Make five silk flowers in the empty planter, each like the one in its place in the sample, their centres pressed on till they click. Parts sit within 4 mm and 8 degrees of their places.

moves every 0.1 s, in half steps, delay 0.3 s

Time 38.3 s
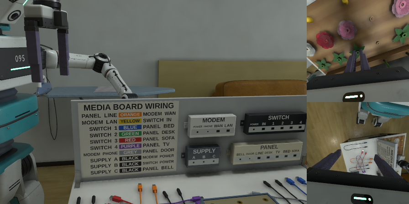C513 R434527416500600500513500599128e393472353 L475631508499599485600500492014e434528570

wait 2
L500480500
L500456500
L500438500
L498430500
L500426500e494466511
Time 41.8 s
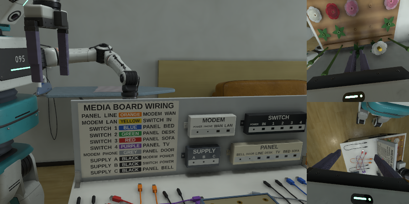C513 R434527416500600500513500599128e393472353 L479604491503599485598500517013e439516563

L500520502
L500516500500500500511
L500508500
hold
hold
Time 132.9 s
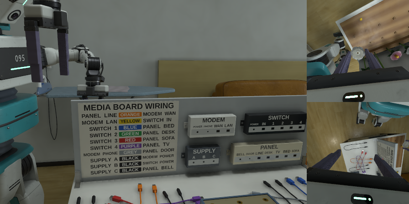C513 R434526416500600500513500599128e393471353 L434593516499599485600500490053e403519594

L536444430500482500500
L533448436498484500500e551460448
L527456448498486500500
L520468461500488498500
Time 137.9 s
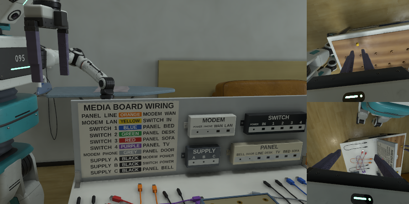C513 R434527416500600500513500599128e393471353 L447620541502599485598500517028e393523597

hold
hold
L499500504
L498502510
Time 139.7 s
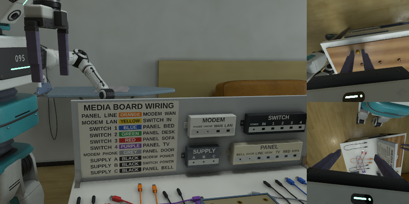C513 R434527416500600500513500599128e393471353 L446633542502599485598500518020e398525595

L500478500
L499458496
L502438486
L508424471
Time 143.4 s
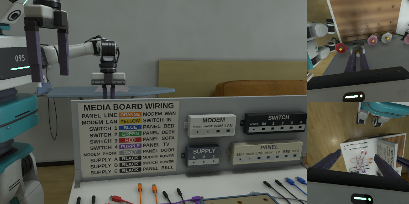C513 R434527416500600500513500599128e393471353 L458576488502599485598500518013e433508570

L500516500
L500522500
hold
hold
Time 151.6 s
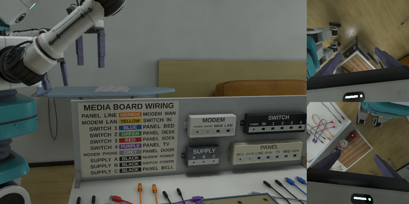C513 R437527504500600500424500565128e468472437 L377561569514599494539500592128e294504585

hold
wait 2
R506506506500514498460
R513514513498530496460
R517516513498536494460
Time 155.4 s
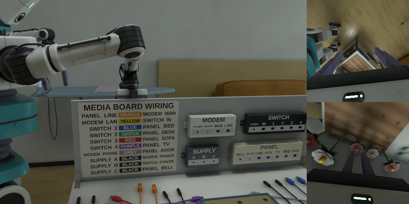C513 R481593494507595471594504534026e483503443 L377561569514599494539500592128e294504585

hold
hold
R500500500
hold
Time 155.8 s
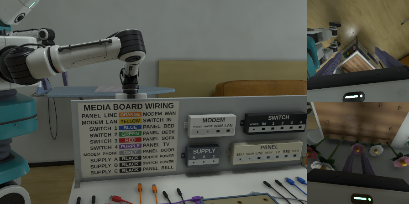C513 R480597491504594468599500512026e483505444 L377561569514599494539500592128e294504585

R500500496
R499502492
R499514492
R500528498
R500530500
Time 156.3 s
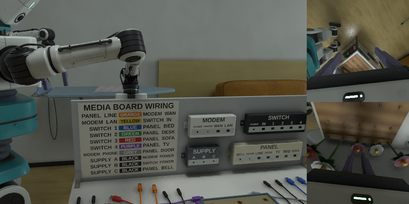C513 R480597491504595468599500512026e483505443 L377561569514599494539500592128e294504585

R500524500
R500514500
hold
hold
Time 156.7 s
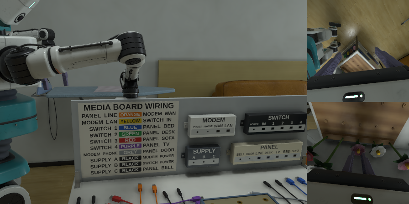C513 R480601490504595468599501512026e483507444 L377561569514599494539500592128e294504585

R500500500500500500474
hold
hold
hold
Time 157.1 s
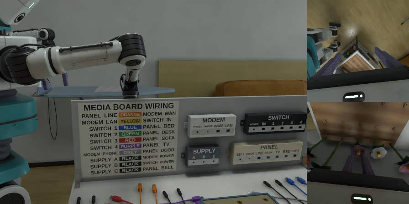C513 R480603490504595468599500512026e483508444 L377561569514599494539500592128e294504585

hold
hold
R500498500
R500484500
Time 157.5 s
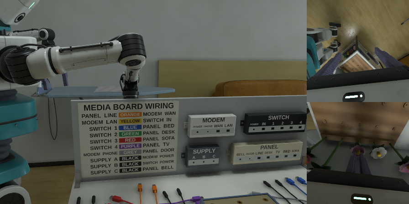C513 R480603490504594467599500512013e483508444 L377561569514599494539500592128e294504585

R500468500
R500458500
R500456502
R497458512e494476506
R497462522
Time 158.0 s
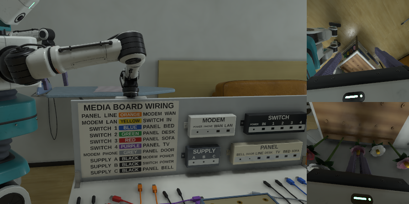C513 R480598490504595468599500512013e483506443 L377561569514599494539500592128e294504585

R496470524
R497482522
R497492512
hold
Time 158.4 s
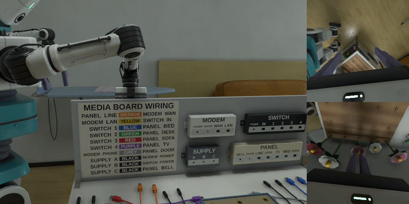C513 R479589493504595468599500512013e482502444 L377561569514599494539500592128e294505585

R500500500
hold
R502498502500498498500
R507482509500488498500
R513460513500478500500
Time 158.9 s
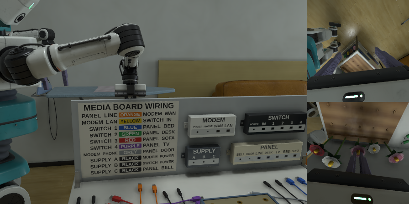C513 R479588495504595467599500512013e482501446 L377561569514599494539500592128e294504585

R523436516500470500500
R533416516500468498500
R537406511500470498500
R540402505500472500500e487460489
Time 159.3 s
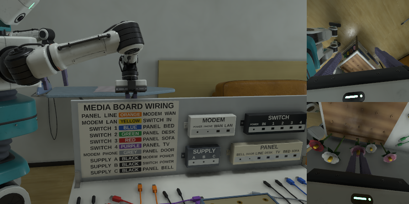C513 R481582497508595468597500524013e481499447 L377561569514599494539500592128e294504585

R542402501500474500500
R542402501500476498500
R544404497500478498500
R547404493500480500500
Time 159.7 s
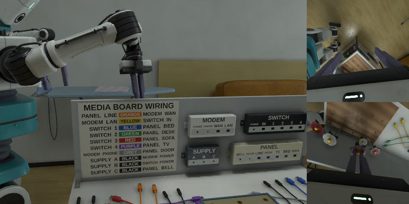C513 R490560500515595472589499546013e479491444 L377561569514599494539500592128e294504585

R549406489500480500500e479458491
R549408485502480500500e477456490
R551410481502482500500e483470491
R556416474502482500500
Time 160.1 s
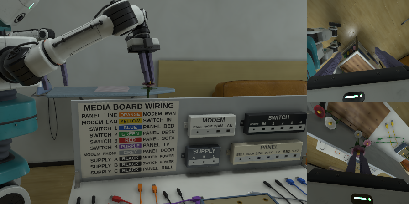C513 R500539498519595476580499560013e476485441 L377561569514599494539500592128e294504585

R563428464504482502500
R567442452504482502500
R572468439504484502500
R573494431502486502500
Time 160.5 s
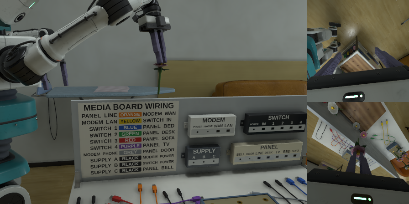C513 R511519493521596481571498571013e472478439 L377561569514599494539500592128e294504585

R569520428502488502500
R565540430502488502500
R561554434500488502500
R556560436498488500500
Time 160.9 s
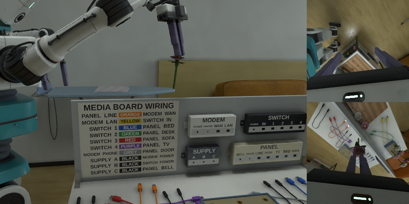C513 R527514479520597487562498579013e473479434 L377561569514599494539500592128e294504585

R554566439498488498500
R552570441500486498500
R550574443500486500500
R550576443498488498500
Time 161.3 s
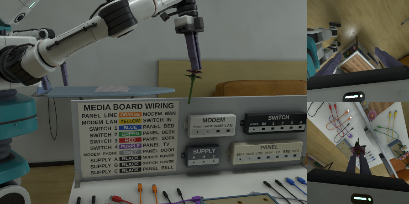C513 R540526465520597488554499584013e477487424 L377561569514599494539500592128e294504585

R550576445498486498500
R548576447498486498500
R546576445498486496500
R546578445498484494500
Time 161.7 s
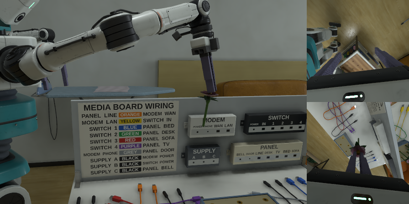C513 R552543452522597490545499589013e479496415 L377561569514599494539500592128e294504585

R544578445498484494500
R542578445498484494500
R540578443498482494500
R538576442500482494500
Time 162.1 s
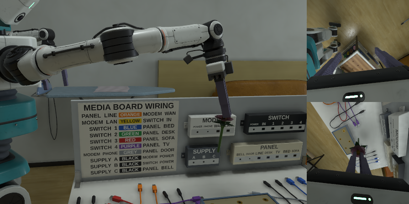C513 R562561439526596491534499594013e480504409 L377561569514599494539500592128e294504585

R532566444500482494500
R521552449501482492500
R511534463503484492500
R504520474502488496500
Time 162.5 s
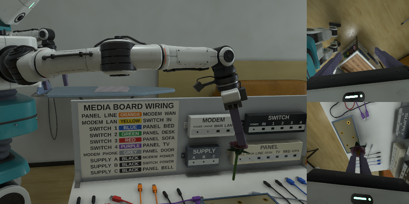C513 R571578426530595495521499598013e479512405 L377561569514599494539500592128e294504585

R501508488502494498500
hold
R500498500
hold
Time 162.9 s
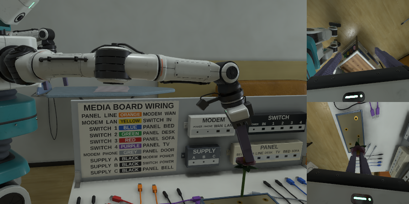C513 R573585419535594499510497599013e477516400 L377561569514599494539500592128e294504585

hold
hold
R496512502
R492524501502498502500
R494526500
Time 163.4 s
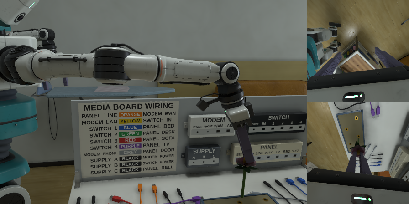C513 R573585419535594500510497599013e477516399 L377561569514599494539500592128e294504585

R498520500
R500518500
R500516500
hold
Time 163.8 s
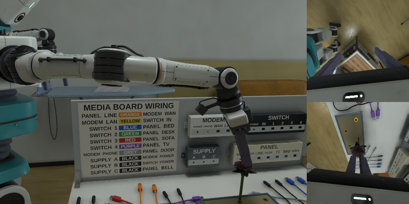C513 R572589419534594501509496599013e477517399 L377561569514599494539500592128e294504585

R500502500
hold
hold
R500512500
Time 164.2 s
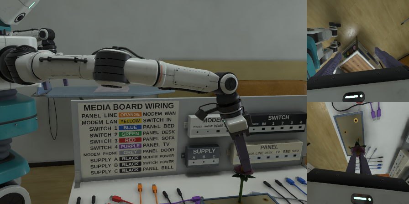C513 R572592419534594501509496599013e477518399 L377561569514599494539500592128e294504585

R500522500
R500524500
R500520500
R500516500
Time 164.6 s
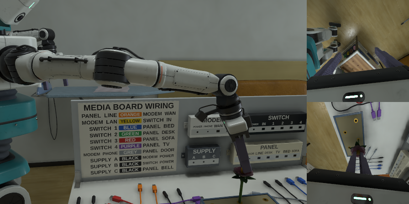C513 R572594419534594501509496599013e477518399 L377561569514599494539500592128e294504585

R498512500
R500506500
hold
hold
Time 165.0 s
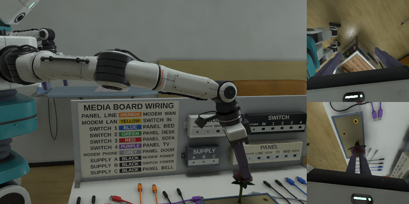C513 R572598419534594501509496599013e478519400 L377561569514599494539500592128e294504585

hold
R498502498500500500509
R498500498
hold
R500500500500500500513
